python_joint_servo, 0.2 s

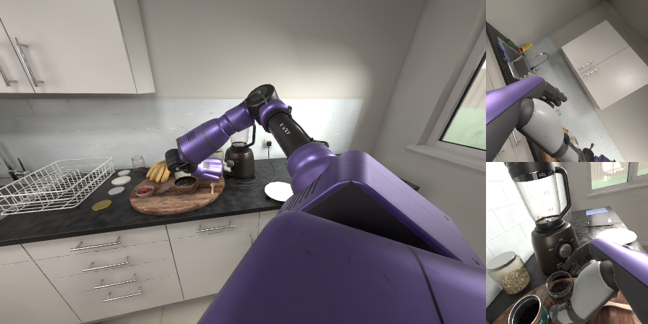R joints -53 138 33 96 -106 97 20, 782 -751 78, 48 -54 -69, -75 -66 0, 107, tips 26 16 218, 41 148 220, 11 149 219, -17 70 116, -37 68 104. L joints 28 16 -13 138 43 -56 96, 649 54 369, 12 -98 14, -99 -12 0, 168, tips 26 18 216, 37 -182 218, 7 -183 219, -22 -184 213, -49 -181 180. Torso joints 409. Camera 110 -77 569, 50 -76 -41, -83 -55 1
right.servo_j([-0.933, 2.415, 0.574, 1.672, -1.858, 1.697, 0.344])
right.gripper.move(0.107)
right.move_thumb(0.026, 0.016, 0.218)
right.move_index(0.041, 0.148, 0.220)
right.move_middle(0.011, 0.149, 0.219)
right.move_ring(-0.017, 0.070, 0.116)
right.move_little(-0.037, 0.068, 0.104)
left.servo_j([0.497, 0.277, -0.222, 2.415, 0.757, -0.970, 1.672])
left.gripper.move(0.168)
left.move_thumb(0.026, 0.018, 0.216)
left.move_index(0.037, -0.182, 0.218)
left.move_middle(0.007, -0.183, 0.219)
left.move_ring(-0.022, -0.184, 0.213)
left.move_little(-0.049, -0.181, 0.180)
torso.move(0.409)

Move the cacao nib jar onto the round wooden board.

right.gripper.move(0.096)
right.move_thumb(0.026, 0.024, 0.218)
right.move_index(0.041, 0.141, 0.220)
right.move_middle(0.011, 0.141, 0.219)
right.move_little(-0.037, 0.069, 0.104)
